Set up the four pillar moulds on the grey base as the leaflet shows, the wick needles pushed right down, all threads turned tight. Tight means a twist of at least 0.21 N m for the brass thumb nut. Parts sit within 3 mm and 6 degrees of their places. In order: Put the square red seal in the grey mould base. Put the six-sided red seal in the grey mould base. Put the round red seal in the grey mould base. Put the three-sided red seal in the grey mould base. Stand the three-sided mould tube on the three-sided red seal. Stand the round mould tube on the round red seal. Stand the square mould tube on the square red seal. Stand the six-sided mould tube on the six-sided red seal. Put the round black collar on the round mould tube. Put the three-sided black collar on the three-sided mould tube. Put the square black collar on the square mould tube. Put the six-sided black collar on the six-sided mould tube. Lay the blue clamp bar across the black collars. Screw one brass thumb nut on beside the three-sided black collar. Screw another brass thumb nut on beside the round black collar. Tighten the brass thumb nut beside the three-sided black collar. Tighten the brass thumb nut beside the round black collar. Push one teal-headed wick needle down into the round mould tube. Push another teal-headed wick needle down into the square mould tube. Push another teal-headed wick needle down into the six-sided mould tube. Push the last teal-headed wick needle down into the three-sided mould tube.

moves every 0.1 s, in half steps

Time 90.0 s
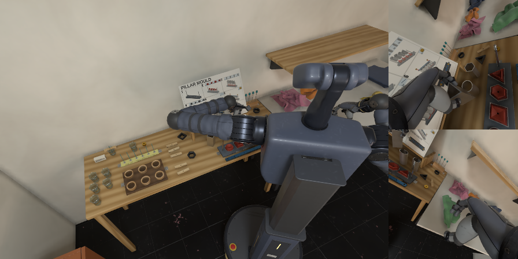C546 R679705450500600500471500596047t515516624i524578625m507578625r491540566l479539560e706707369 L549727488500600500455500411030t515476624i524430625m506431625r490457556l478458551e468668428

Le497468510
Le499472510
Le499472510
Le499470510
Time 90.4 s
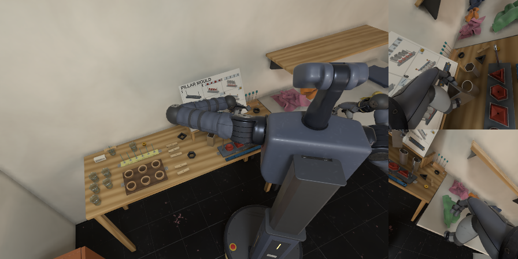C546 R679705450500600500471500596047t515516624i524578625m507578625r491540566l479539560e706707369 L549727488500600500455500411030t515476624i524430625m506431625r490457556l478458551e468661430

Le501474510
L500500498e503476510
Le503474510
Le506468513
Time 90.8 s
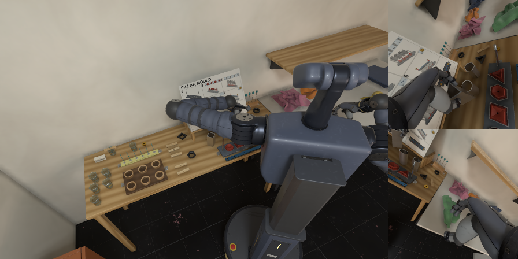C546 R679705450500600500471500596047t515516624i524578625m507578625r491540566l479539560e706707369 L549727488500600500455500411030t515476624i524430625m506431625r490457556l478458551e468656432

Le506468513
Le506474511
Le506478511
Lm501508497
